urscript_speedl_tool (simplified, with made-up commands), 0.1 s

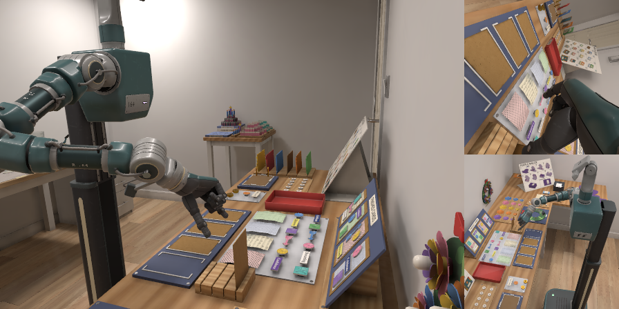R -52 316 720, 51 84 -19, 35 0 94, 63, tips 15 -6 124, 15 100 125, 7 43 74, -10 40 66, -22 40 59. Base. Camera 420, -1 21 98, 100 4 0

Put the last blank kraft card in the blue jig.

speedl(in_tool([-0.115, -0.158, 0.071, 0.06, -0.75, 0.05]), a=5)
rq_move(88)
set_thumb([0.000, 0.000, 0.000])
set_index([0.000, 0.000, 0.000])
set_middle([0.000, 0.000, 0.000])
set_ring([0.000, 0.000, 0.000])
set_little([0.000, 0.000, 0.000])
set_base([0.000, 0.000, 0.00])
